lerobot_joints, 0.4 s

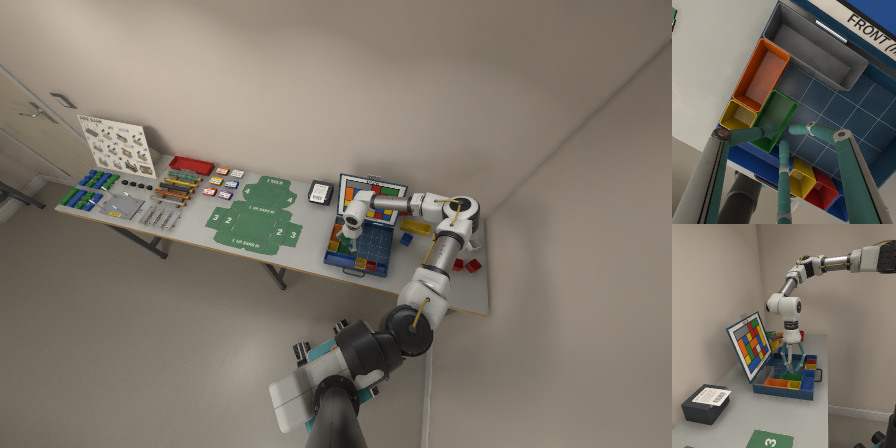R joints 93 64 -118 102 -94 62 -12, 453 -301 916, 3 3 -100, -62 -78 -4, 18, tips 0 -15 200, 13 8 199, -13 8 199. Torso joints 479. Base. Head -25 60. Camera 37 -39 1987, 45 -21 -87, -43 -90 0
{"j1.pos": 93.0, "j2.pos": 63.7, "j3.pos": -118.3, "j4.pos": 102.4, "j5.pos": -94.5, "j6.pos": 62.3, "j7.pos": -12.0, "grip.pos": 10, "thumb_x.pos": 0.0, "thumb_y.pos": -15.4, "thumb_z.pos": 199.6, "index_x.pos": 13.3, "index_y.pos": 8.0, "index_z.pos": 199.3, "middle_x.pos": -13.0, "middle_y.pos": 8.0, "middle_z.pos": 199.1, "t1.pos": 479.5, "forward.pos": 0.0, "left.pos": 0.0, "turn_left.pos": 0.0, "pan.pos": -25.3, "tilt.pos": 60.3}

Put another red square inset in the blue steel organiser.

{"j1.pos": 96.5, "j2.pos": 80.9, "j3.pos": -117.6, "j4.pos": 108.8, "j5.pos": -96.0, "j6.pos": 67.8, "j7.pos": -22.0, "grip.pos": 10, "thumb_x.pos": 0.0, "thumb_y.pos": -15.8, "thumb_z.pos": 199.6, "index_x.pos": 13.9, "index_y.pos": 8.9, "index_z.pos": 199.8, "middle_x.pos": -13.3, "middle_y.pos": 8.8, "middle_z.pos": 199.5, "t1.pos": 479.5, "forward.pos": 0.1, "left.pos": 0.1, "turn_left.pos": 0.0, "pan.pos": -25.3, "tilt.pos": 60.3}
